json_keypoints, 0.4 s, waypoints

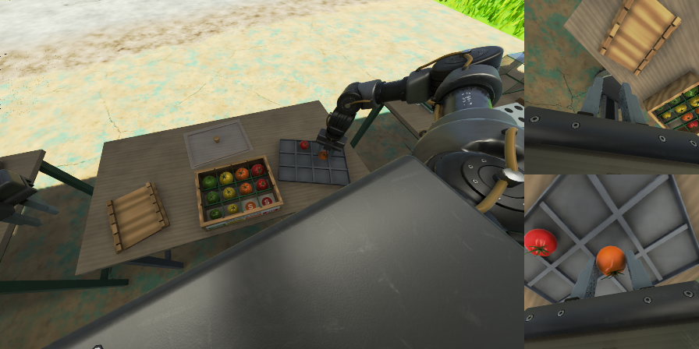R 412 -510 66, 0 0 -100, -83 -56 0, 41. L 461 370 307, 0 0 -100, 40 -92 0, 26. Base. Head -28 59. Camera 110 -31 712, 45 -23 -86, -46 -89 0
{"right": {"points": [412.2, -510.3, 185.8, 437.6, -493.1, 65.9, 387.2, -526.9, 65.7]}, "left": {"points": [460.7, 369.7, 427.4, 469.9, 348.5, 307.4, 451.4, 391.1, 307.4]}, "base": [0.0, 0.0, 0.000], "head": [-0.481, 1.038]}

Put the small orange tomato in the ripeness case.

{"right": {"points": [405.2, -456.9, 254.6, 429.3, -440.4, 134.6, 381.1, -472.9, 134.5]}, "left": {"points": [460.5, 370.0, 427.4, 469.7, 348.8, 307.4, 451.3, 391.4, 307.4]}}
